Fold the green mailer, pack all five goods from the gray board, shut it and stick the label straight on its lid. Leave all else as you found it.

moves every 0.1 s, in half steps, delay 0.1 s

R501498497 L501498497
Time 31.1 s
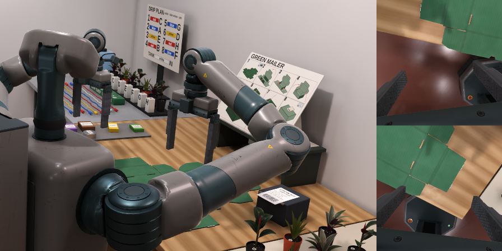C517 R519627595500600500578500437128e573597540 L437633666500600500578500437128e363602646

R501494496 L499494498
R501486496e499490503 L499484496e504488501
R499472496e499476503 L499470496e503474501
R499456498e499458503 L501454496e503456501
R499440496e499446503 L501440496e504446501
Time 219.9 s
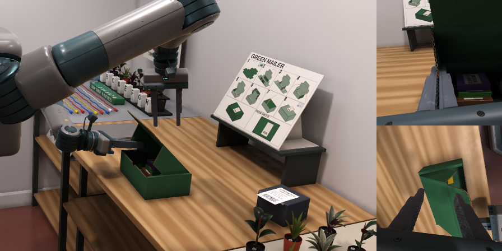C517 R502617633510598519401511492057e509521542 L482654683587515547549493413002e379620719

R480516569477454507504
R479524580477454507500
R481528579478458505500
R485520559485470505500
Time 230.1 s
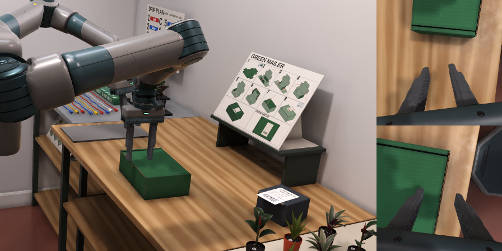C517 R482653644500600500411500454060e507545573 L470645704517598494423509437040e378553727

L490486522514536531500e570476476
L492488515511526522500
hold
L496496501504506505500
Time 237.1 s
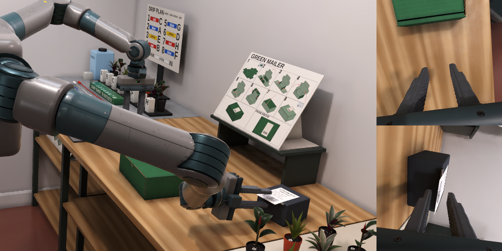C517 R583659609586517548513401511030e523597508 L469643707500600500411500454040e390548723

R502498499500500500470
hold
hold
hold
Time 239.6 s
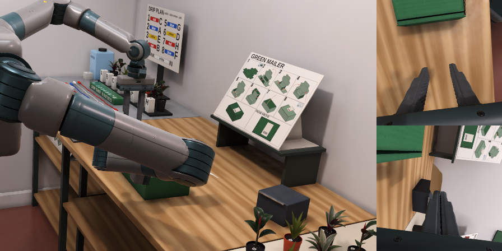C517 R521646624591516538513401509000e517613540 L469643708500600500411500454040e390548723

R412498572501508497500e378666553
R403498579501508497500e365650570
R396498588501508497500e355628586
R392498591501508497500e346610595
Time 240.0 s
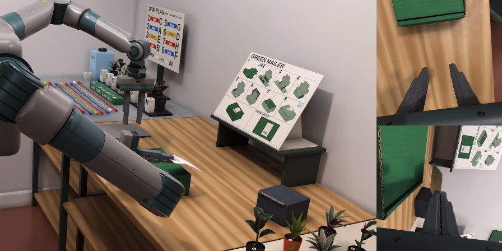C517 R507646636593515534514401508000e499639549 L469643707500600500411500454040e390548723

R391496593501508497500e335594594
R394498588501508497500e330580587
R420496565501506497500e369554563
R451498537
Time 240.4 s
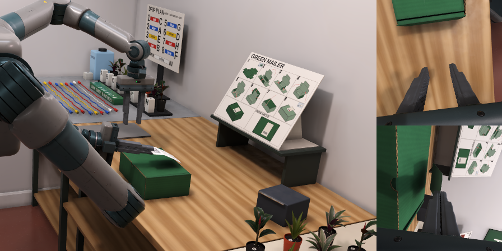C517 R490646651594515529513401507000e474655564 L469644708500600500411500454040e390548723

hold
hold
hold
hold
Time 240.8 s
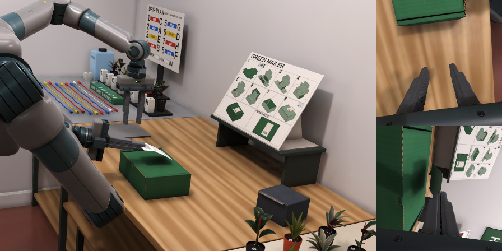C517 R484646655595514527513401506000e464659568 L469643708500600500411500454040e390548723

R508508498e490512488
R513518496e479522479 L502498493500500500492
R515528495e471530474 L526498462
R509532495e467528475 L554498426500502500492
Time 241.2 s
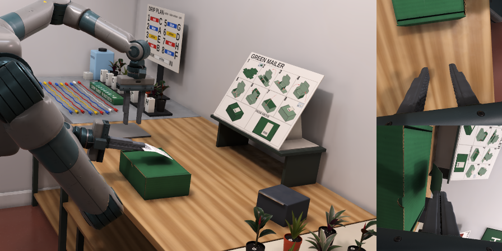C517 R485647656595514528513401506000e463660567 L469644708500600500411500454031e390548723

R501532496499500503500e467526481 L576498396
R498532494498500507500e464522486 L586498382502502499491
R494530495493500517500e453524492 L589498377
R492526494489500525500e445522499 L589496377500500500494
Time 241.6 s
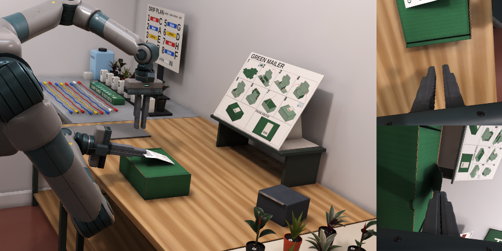C517 R486652655595515528514401507000e458664563 L479644695499600500411499455014e402547718

R492520496484498530500e450514507 L587498378
R494514495483498533500e467504517 L588500380499500498493
R497508497484500535500e495488529 L582516388
R497504497485500532500e515478535 L573538399
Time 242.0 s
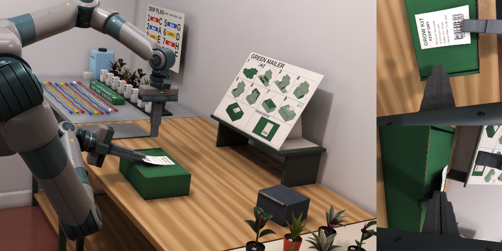C517 R485656655591531526528405514000e450667563 L493644677499600500411499455000e420546708

R497502497489500525500 L550570427
R497500499 L528590457
R499496498 L509588482
R499492498 L502570493e517546495
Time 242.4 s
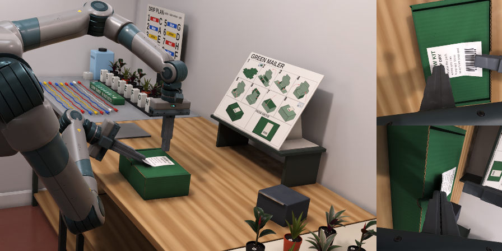C517 R485657655586546524541411521000e452664568 L502652664499600500411500455000e432552699

L499540498e513524494
Le507510496
hold
hold
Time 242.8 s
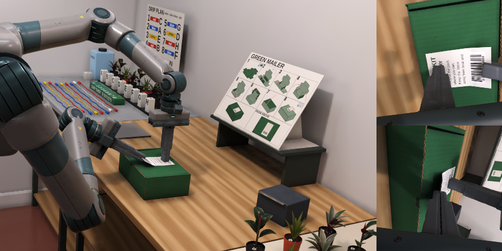C517 R485656655586546523542412521000e453664568 L503659663500600500411501455000e434556699

hold
R497498499500500500513
hold
R499498498
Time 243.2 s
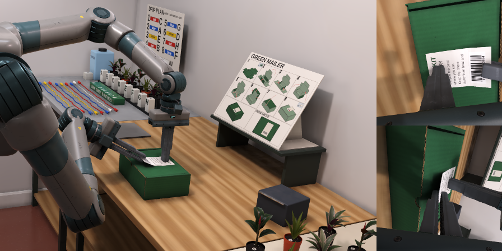C517 R485656655586546523542412521014e452664568 L503659663501600500411501455000e434556699

hold
R496496495
R484490490
R472482486e502496508
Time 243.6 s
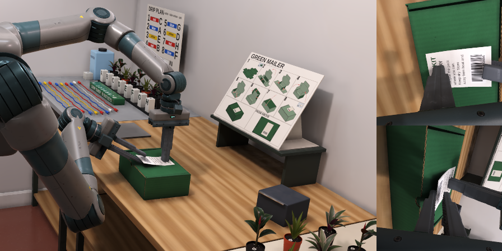C517 R485656655586546523542412521013e452664568 L503659663501600500411501455000e434556699

R465478482e503494510
R473474462502498499509e494510487 L497506497501502502510
R491472432506492500500e472538444 L497488497
R506470400508488499514e452562402 L477476488501500502512
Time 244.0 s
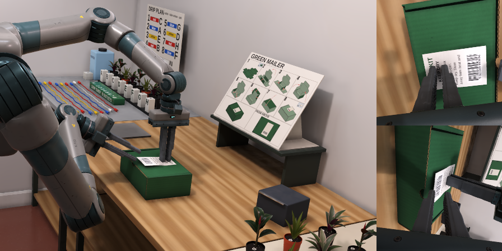C517 R480653651586546524541411521022e452664569 L503659663500600500410500455010e434556699

R516466379511484496500e435570376 L440474469
R517462369513482494509e422566365 L420480458500500500505
R518462366513482494500e410560363 L423498462
R515468388511486494500e419544385 L447516473
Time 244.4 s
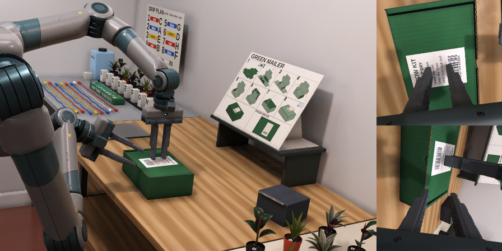C517 R482648634583544535540410520040e444674552 L495657659500600500410500455028e431552700

R514478424e445524425 L472532486
Re471510463 L489534493
L497526497
L497516499
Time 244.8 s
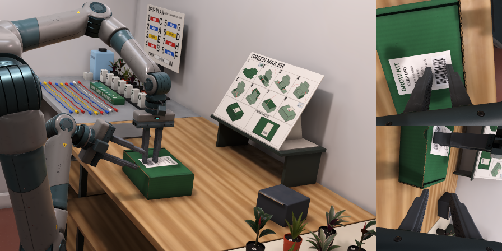C517 R484644622581541541537409518040e434679538 L490660657500600500410500456027e430552702

hold
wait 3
R502500499
R503500501
hold
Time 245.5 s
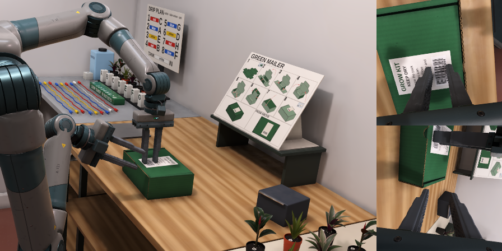C517 R484645622582541540537409518040e433679537 L490660657501600500410501456027e430552702

hold
hold
L494476506499500503503
L488438516499500503510
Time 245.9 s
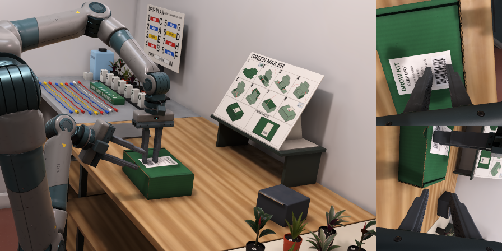C517 R484645622582541540537409518040e433679538 L490660657501600500410501456027e430552702

L477414545
L461408569500500500507e429452541
L446426593e412462553
L440444607501500502508e404472556
